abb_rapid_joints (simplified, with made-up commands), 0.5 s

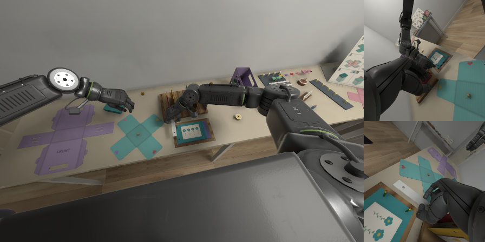R joints 62 37 -88 100 88 -48 -35, 433 -30 864, -4 0 -100, 1 100 0, 8, tips 15 25 91, 15 53 92, 5 37 53, -9 36 47, -18 35 43. L joints 85 61 -94 108 122 -53 -68, 452 151 1004, 10 -14 -99, 16 98 -12, 11, tips 12 -27 104, 20 -52 105, 5 -51 105, -8 -34 55, -18 -33 50. Torso joints 767. Base. Head -12 60. Camera 120 -13 1420, 49 -10 -87, -20 -98 0
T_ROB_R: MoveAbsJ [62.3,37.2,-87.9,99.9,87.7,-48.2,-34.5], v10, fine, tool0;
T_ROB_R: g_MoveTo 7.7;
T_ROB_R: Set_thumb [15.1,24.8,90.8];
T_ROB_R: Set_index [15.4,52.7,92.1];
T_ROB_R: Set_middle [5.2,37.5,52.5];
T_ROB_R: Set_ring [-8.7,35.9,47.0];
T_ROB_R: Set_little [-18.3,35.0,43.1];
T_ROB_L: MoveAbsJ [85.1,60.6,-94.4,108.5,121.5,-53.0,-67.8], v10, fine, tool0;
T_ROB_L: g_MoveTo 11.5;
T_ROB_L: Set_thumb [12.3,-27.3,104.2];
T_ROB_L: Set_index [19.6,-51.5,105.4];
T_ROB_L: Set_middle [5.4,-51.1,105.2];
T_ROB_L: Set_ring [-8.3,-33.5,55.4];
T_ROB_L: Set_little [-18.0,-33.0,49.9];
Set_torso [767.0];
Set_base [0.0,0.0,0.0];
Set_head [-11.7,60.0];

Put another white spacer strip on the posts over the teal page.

T_ROB_R: MoveAbsJ [61.1,36.5,-88.1,97.9,88.0,-47.7,-36.2], v30, fine, tool0;
T_ROB_R: g_MoveTo 0.0;
T_ROB_R: Set_thumb [15.9,33.6,86.6];
T_ROB_R: Set_index [16.6,44.1,87.7];
T_ROB_R: Set_middle [5.2,37.5,52.4];
T_ROB_R: Set_ring [-9.0,35.3,47.5];
T_ROB_R: Set_little [-17.9,34.7,43.5];
T_ROB_L: MoveAbsJ [85.1,60.6,-94.4,108.4,121.6,-53.0,-67.9], v10, fine, tool0;
T_ROB_L: g_MoveTo 11.6;
T_ROB_L: Set_thumb [12.3,-27.4,104.2];
T_ROB_L: Set_index [19.6,-51.6,105.4];
T_ROB_L: Set_middle [5.4,-51.2,105.2];
T_ROB_L: Set_ring [-8.3,-33.4,55.4];
T_ROB_L: Set_little [-17.4,-33.1,49.2];
Set_head [-11.8,60.0];
